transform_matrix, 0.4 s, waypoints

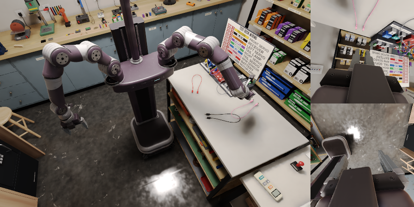R 238 -499 121, 0 0 -100, 0 -100 0, 94. L 458 566 168, -18 75 -64, -98 -22 1, 18. Base. Camera 917 -177 978, -61 17 -78, 36 93 -8
right matrix: 1.000 0.000 -0.002 0.238 0.000 -1.000 0.002 -0.499 -0.002 -0.002 -1.000 0.121; gripper: 0.094
left matrix: 0.131 -0.976 -0.175 0.458 -0.630 -0.219 0.746 0.566 -0.766 0.012 -0.643 0.168; gripper: 0.018
base: 0.000 0.000 0.000

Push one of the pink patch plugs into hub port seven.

right matrix: 1.000 0.000 -0.001 0.238 0.000 -1.000 0.001 -0.499 -0.001 -0.001 -1.000 0.120
left matrix: 0.124 -0.978 -0.171 0.455 -0.624 -0.210 0.753 0.585 -0.772 0.014 -0.636 0.152; gripper: 0.046
